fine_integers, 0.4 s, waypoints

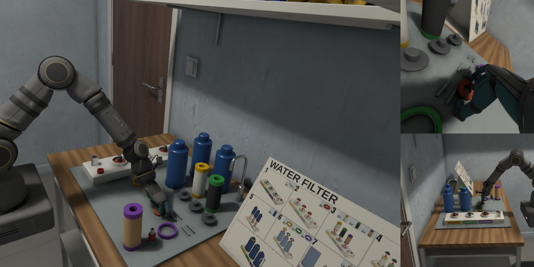R 467 -206 11, 18 4 -98, 1 -100 -4, 33, tips 12 8 93, 13 71 93, 5 37 62. Base. Camera 66 -805 608, 61 69 -39, 78 -62 12
46654,-20611,1072,-30879,-42,-2776,3318,1243,798,9254,1261,7081,9264,523,3670,6234,0,0,0

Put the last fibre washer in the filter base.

46640,-20580,957,-30865,-32,-2767,1993,1364,1615,9129,1278,6723,9193,525,3671,6245,-4,-9,0
